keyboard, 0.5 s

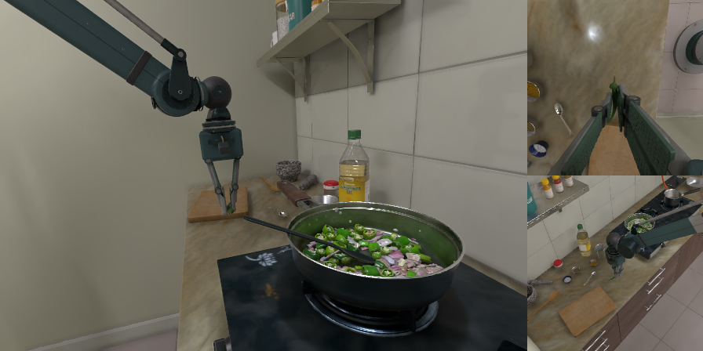R -120 246 695, 0 100 0, -98 0 -21, 12. Camera 345, -2 24 97, 100 8 0

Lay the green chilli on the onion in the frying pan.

> d32 r57 s40 x2
